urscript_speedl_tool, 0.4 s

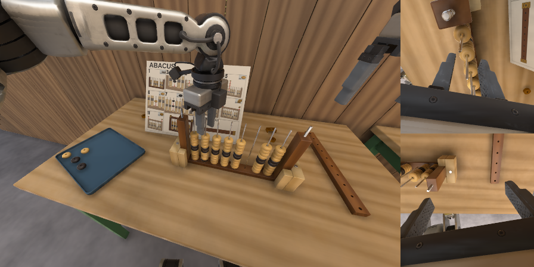R 337 115 239, 0 100 0, 100 0 -2, 110. L 16 233 300, 0 100 0, 64 0 77, 36. Base. Head 1 41. Camera 401, 0 66 76, 100 0 0

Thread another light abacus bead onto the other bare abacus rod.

speedl(in_tool([0.002, 0.083, -0.003, 0.00, 0.00, 0.00]), a=5) # right
rq_move(0) # right
speedl(in_tool([0.013, -0.006, -0.103, 0.00, 0.00, 0.00]), a=5) # left
rq_move(172) # left
set_base([0.000, 0.000, 0.000])
set_head([0.00, 0.00])
